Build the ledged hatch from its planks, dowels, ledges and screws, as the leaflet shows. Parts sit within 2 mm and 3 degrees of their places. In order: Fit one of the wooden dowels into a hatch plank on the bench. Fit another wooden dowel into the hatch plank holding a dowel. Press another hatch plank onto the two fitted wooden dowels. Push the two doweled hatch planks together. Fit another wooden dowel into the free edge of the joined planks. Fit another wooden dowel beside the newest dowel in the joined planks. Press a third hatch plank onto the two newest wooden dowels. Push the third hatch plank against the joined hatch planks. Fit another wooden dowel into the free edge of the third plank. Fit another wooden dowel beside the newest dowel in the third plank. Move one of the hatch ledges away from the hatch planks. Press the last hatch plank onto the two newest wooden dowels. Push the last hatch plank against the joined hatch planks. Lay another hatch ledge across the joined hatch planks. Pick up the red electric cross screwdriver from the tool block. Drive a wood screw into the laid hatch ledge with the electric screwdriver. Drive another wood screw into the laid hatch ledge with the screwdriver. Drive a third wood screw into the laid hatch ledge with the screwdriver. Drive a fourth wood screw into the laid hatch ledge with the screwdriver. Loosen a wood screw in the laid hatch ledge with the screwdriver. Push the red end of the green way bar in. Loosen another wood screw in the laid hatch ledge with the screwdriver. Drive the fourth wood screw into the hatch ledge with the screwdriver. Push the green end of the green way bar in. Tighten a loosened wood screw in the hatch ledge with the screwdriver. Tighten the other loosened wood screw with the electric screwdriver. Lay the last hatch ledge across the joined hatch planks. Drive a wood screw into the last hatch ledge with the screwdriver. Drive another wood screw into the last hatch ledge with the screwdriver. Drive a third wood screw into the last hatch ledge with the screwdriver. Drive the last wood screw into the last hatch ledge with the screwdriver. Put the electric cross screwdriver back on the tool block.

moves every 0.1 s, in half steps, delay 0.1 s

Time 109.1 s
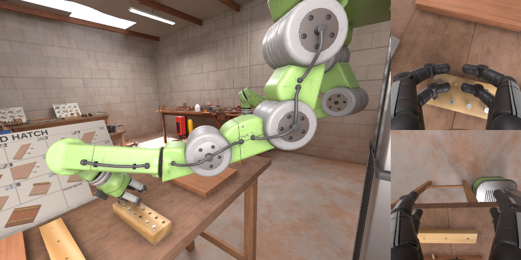C511 R572567503500600500574500433126t518426647i518574647m482574646r482426646e607524437 L446575379531577556588500452018t518517631i518483631m482483631r482517630e504526344

L502500499
Li500505500m500505500r500495500
Lt500497500i500505500m500505500r500495500
Lt500497500i500505500m500505500r500495500
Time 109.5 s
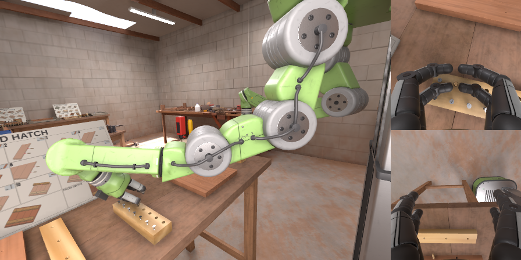C511 R572567503500600500574500433126t518426647i518574647m482574646r482426646e607524437 L445575378531577556588500452005t518510631i518489631m482489631r482511631e503527343

Lt500497500i500505500m500505500r500495500
Lt500496500i500505500m500505500r500495500
Lt500501499i500501499m500502499r500499499
L503490500t500499498i500503497m500505496r500496497
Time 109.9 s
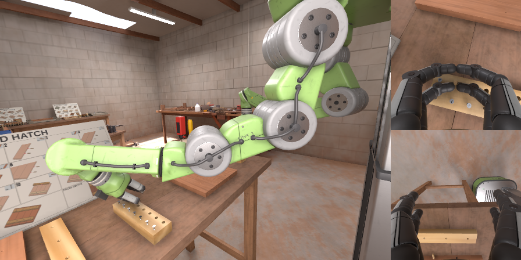C511 R572567503500600500574500433126t518426647i518574647m482574646r482426646e607524437 L445575378531577556588500452000t518507631i518493631m482491632r482509632e503526343

L503474500t500500499i500502498m500504497
L504460502t500497498i500505497m500507496r500493496
L509456505t500498499i500504498m500506496r500494496
L523462518497502503500t500499500i500501500m500504498r500496498
